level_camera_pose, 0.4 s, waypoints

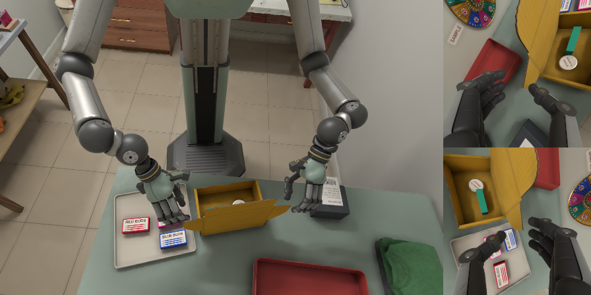R -79 715 237, 45 82 -34, -2 -37 -93, 39, tips 0 -29 145, 23 28 147, 0 28 147, -23 27 147. L 259 719 270, -30 75 -58, -40 46 80, 39, tips 0 29 145, 23 -28 147, 0 -28 146, -23 -28 147. Base. Camera 942, 5 84 53, 100 -6 0
R480679309545582466498463407039t500500500i500500500m500500500r500500500 L565680318470575442460546580039t500500500i500500500m500500500r500500500 B500500500

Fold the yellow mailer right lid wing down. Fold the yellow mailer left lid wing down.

R482679303549580464495461408039r500499500 L565680317470575442460546580040t500501500i500500501r500500501
